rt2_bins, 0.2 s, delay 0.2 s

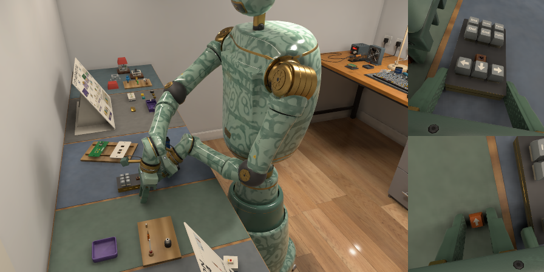R 500 84 814, 27 0 -96, 0 -100 0, 28. L 469 -14 817, 82 0 -57, 0 -100 0, 72. Base. Camera 554 970 1567, -26 -82 -50, -95 30 0

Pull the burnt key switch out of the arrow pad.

0 129 116 150 128 128 128 190 128 128 128 128 128 128 112 128 128 128
